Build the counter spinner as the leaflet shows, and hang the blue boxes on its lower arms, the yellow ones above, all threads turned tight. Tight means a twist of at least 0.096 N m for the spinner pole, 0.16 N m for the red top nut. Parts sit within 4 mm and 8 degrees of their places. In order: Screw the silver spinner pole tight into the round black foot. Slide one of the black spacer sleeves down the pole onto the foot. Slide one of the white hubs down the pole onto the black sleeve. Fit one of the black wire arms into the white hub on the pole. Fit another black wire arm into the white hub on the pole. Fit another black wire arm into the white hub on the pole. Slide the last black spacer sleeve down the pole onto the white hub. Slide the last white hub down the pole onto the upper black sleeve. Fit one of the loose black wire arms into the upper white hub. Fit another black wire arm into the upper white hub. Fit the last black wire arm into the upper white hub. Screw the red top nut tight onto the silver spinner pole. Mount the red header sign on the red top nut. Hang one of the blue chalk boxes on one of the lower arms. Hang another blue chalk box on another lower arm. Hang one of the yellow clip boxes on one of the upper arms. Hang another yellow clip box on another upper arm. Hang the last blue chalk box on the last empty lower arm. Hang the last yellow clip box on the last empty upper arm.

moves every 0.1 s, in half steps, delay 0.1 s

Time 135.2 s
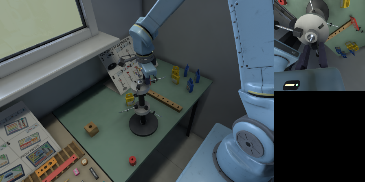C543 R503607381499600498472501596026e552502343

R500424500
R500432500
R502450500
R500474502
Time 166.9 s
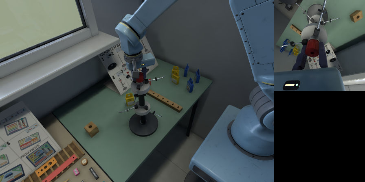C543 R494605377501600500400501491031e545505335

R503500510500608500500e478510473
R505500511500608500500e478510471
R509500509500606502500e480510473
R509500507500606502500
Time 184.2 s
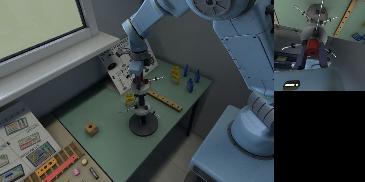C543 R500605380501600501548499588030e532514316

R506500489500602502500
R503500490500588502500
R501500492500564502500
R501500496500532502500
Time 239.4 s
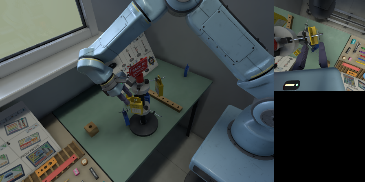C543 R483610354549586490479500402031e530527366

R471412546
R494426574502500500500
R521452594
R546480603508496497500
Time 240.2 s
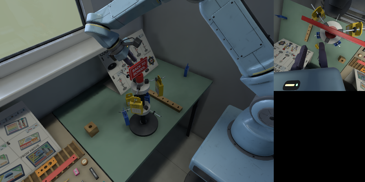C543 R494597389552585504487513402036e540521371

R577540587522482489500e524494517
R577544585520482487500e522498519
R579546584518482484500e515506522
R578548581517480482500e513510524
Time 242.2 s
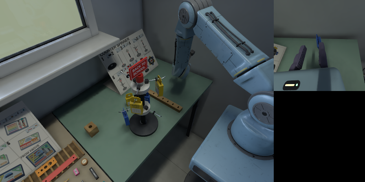C543 R576655467543540581588500453037e553554408

hold
hold
hold
R498526498
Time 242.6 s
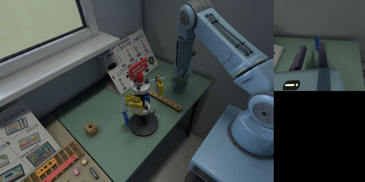C543 R577656467543540581589499454037e554555409

R498550498500498500500
R501568504
R507570511500498500500e505566523
R513554524
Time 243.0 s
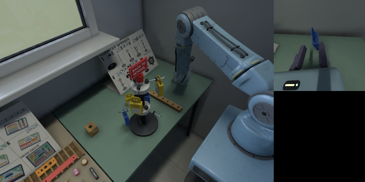C543 R577667468542540582589499455037e552564411

R517530537
R511516536
R502512529
R498506516
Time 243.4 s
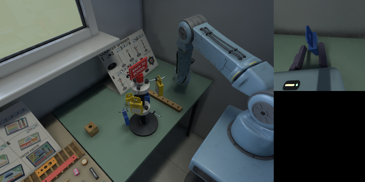C543 R579674475542540582589499455037e556574416

hold
hold
R500500498500500500463
hold
R500500500
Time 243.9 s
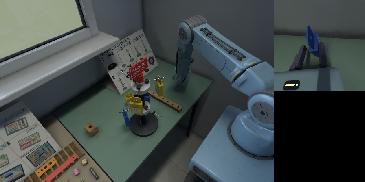C543 R579674476542540582589499455034e556574416

hold
hold
hold
R500498500
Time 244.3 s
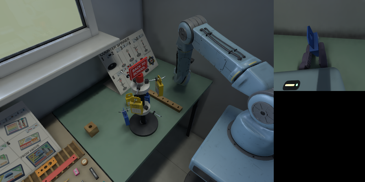C543 R579674476542540582589499455018e556574416

R500490500
R500480500
R500476500
R500480500
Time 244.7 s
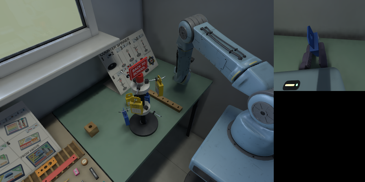C543 R579672476542540582589499455018e556572415

R500488500
hold
hold
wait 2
R501476492492510501500
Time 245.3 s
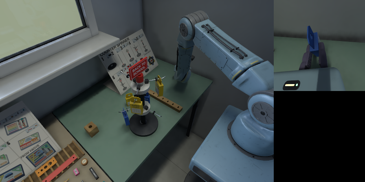C543 R579669476542540582589499455018e556569415

R504448482484524502500e520434489
R505428464477536503500e529412482
R507420448473542502500e526406471
R504418426471546502500e519406462
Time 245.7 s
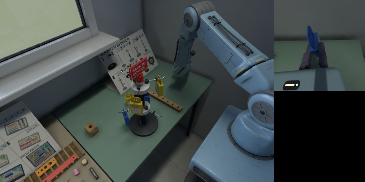C543 R580657470556550566579493439018e561552410

R503418407469548504500
R498420397469548504500
R495426390471546502500
R492434384474542500500
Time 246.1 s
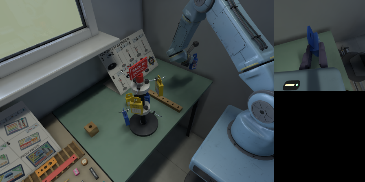C543 R580640450572562532554479419018e564533401

R489440379476538499500e516446460
R487446375478534499500
R485454377482530500500
R479460374486524498500
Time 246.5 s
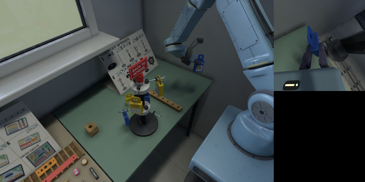C543 R578628428576565505534467412018e567525394

R475466373488520498500
R473474375492514497500
R470482379497508495500
R464492378501502496500
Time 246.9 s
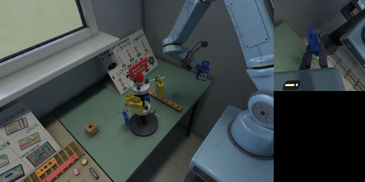C543 R573621397577563489521459411018e564515381

R462500380505496497500e462490466
R457510385511488495500e446502466
R453520390517482494500e424516463
R446530398521476495500
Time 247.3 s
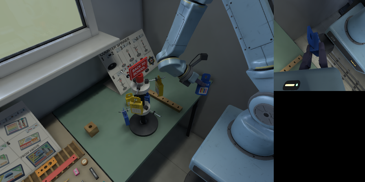C543 R564621372579561497525464410018e552515373

R442538409523470495500
R438546423527464494500
R434552436531460494500
R428558452533458496500
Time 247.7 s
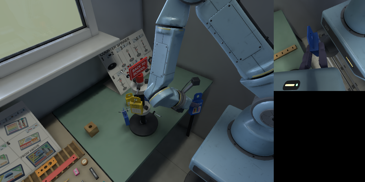C543 R551630353578555529546480413018e525528359

R420566467535454497500
R415568484533456496500
R416564507523468497500
R426556526512484498500
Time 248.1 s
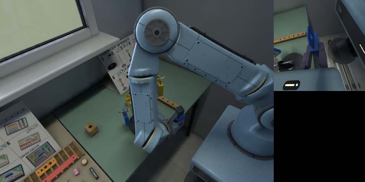C543 R533644347565542564571497430018e505547338

R445538533504494501500
R464522527e492522511
R484508516e498510512
R497502506500500500500
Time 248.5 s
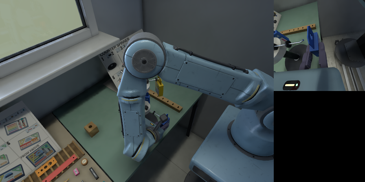C543 R522652353562539568574500433018e503553338

hold
hold
R493504509
R484506514500502498500
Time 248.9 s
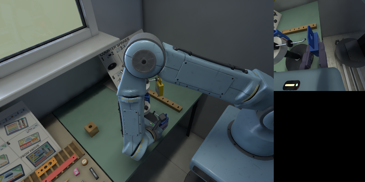C543 R522652353562539568574500433018e503553338

R482510516
R484510516
R481508518
R479506517
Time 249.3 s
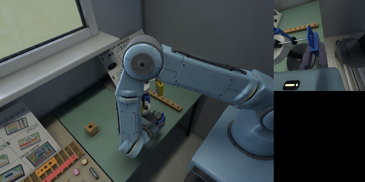C543 R519654356563538568574499432018e502556339

R484506516
R488508512500500500513
R493506507
hold
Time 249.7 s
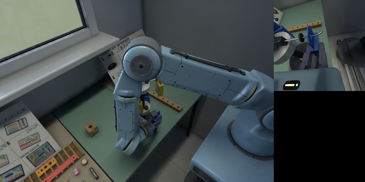C543 R515655360563539568574499432018e501557340

hold
hold
R503500496
R507500493
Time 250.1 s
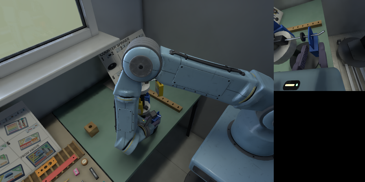C543 R515656360563539568574499432031e501558340

hold
hold
hold
R486492486
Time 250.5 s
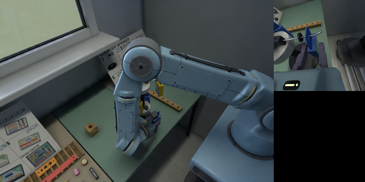C543 R516656359563539568574499432031e501557340

R474480468
R480468457
R494460453e509468479
R519448452
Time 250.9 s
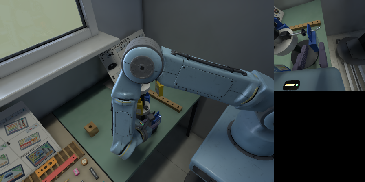C543 R512652353563539568574499432031e502555335

R541440451
R551434451
R551434451
R551436453500502500500
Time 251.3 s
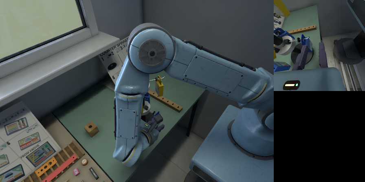C543 R521637341562539568574499433031e509540330

R548442456
R537454465
R526466475
R514482488
